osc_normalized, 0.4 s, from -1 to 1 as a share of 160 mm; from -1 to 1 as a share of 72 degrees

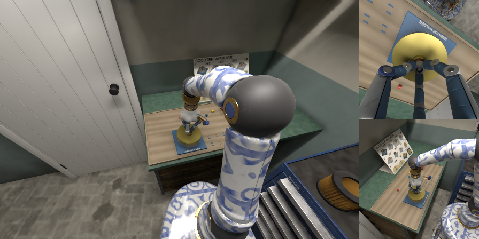R 451 27 106, 0 -1 -100, -10 99 -1, 16, tips 0 -16 147, 15 8 146, -14 8 146. Base. Head -8 47. Camera 19 139 645, 68 -10 -73, -14 -99 0

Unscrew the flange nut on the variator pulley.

[0.003, -0.004, 0.002, -0.001, 0.004, 0.619, 0.97, 0.000, -0.066, 0.030, 0.062, 0.045, 0.039, -0.076, 0.041, 0.043, 0.000, 0.000, 0.000, 0.000, 0.000]
